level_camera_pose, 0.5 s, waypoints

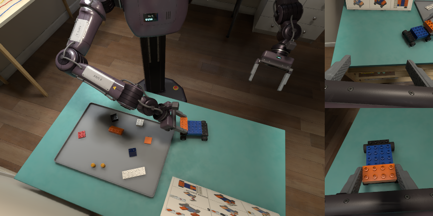R 95 727 354, 73 68 -2, -3 0 -100, 62. L 434 607 485, -33 64 -69, -90 0 44, 110. Base. Camera 807, 0 86 51, 100 0 0
R524682339573568498497500400062 L609652371467564431410500544110 B500500500

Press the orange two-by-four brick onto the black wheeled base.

R524686338574568497496500400052
